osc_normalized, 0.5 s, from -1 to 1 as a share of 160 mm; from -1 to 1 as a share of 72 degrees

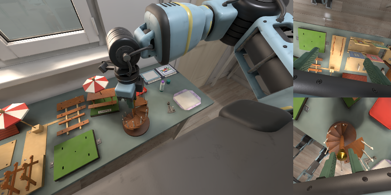R 423 -86 198, 0 0 -100, 82 -58 0, 30. L 324 389 291, 0 0 -100, 0 100 0, 110. Base. Head -26 51. Camera 183 -33 522, 56 -27 -78, -43 -90 0

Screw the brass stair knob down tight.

[-0.003, 0.000, 0.002, -0.002, -0.001, 0.826, 0.45, 0.000, 0.000, 0.000, 0.000, 0.000, 0.000, -1.00, 0.000, 0.000, 0.000, 0.000, 0.000]
